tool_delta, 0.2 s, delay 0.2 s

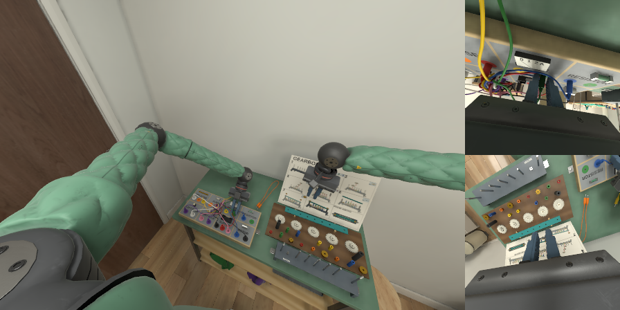R 328 531 394, 0 100 0, -82 0 57, 14. L 9 780 468, -28 72 -63, 91 0 -41, 16. Camera 826, 0 63 78, 100 0 0

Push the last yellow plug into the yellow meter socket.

R503500498500500500500 L495500481500502500501
